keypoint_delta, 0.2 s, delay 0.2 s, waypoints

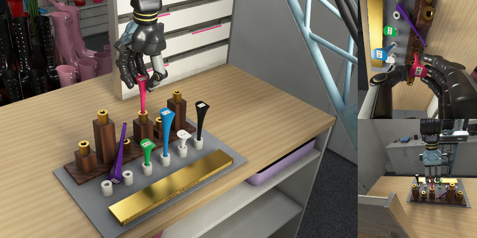R -80 504 917, -5 100 7, -76 -8 64, 27, tips 0 -25 175, 30 20 177, 0 25 179, -30 20 177. Camera 736, 2 57 82, 100 -3 0

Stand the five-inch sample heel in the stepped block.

R500512500488498509511500490t500504499i500501500m500491498r500501500
